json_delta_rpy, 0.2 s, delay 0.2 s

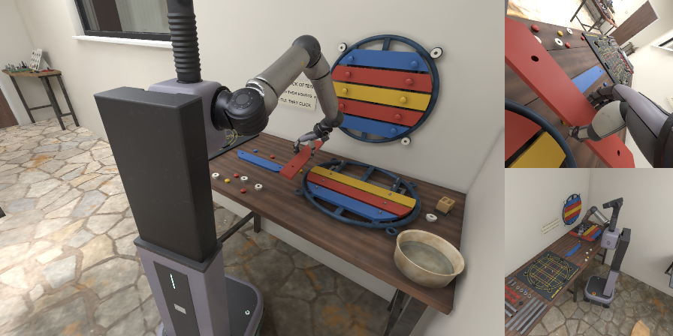R 440 -254 99, 0 0 -100, 13 99 0, 53, tips 13 7 105, 17 72 105, 3 72 105, -11 73 102. Base. Camera -509 -429 594, 79 35 -51, 40 -92 0

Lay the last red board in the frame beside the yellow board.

{"arm": {"position": {"x": 3.1, "y": -37.8, "z": -1.3}, "rotation": {"roll": 0.2, "pitch": 0.1, "yaw": -14.2}, "grip": 0.48}}
